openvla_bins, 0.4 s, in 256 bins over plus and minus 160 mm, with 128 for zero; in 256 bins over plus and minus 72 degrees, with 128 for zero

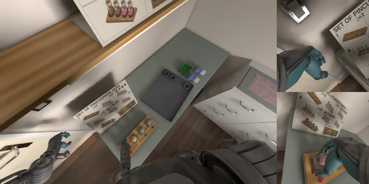R -97 419 685, 0 36 93, -8 -93 36, 68, tips 14 4 124, 25 87 126, 6 88 125, -10 42 60. L -449 305 592, -2 37 93, 58 76 -29, 29, tips 15 -25 124, 24 -69 125, 6 -69 126, -10 -40 66. Base. Head -19 69. Camera 871, 0 -36 -93

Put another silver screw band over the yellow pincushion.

128 123 116 128 128 128 176 128 129 128 127 128 128 128 128 128 128 127 131 128 128 128 128 128 128 78 128 128 128 128 128 128 128 128 128 128 128 128 128 128 128 128 128
